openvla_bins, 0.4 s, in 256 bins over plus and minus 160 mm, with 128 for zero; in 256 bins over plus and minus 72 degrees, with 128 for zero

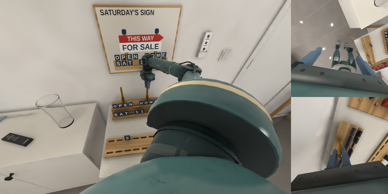R 14 -81 780, 1 76 65, 65 49 -58, 14. L -387 106 42, 0 77 64, 53 -55 65, 110. Base. Head -58 40. Camera 649, 0 -77 -64

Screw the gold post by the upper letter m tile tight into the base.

128 128 128 129 182 173 0 128 128 128 128 128 128 255 128 128 128 128 128
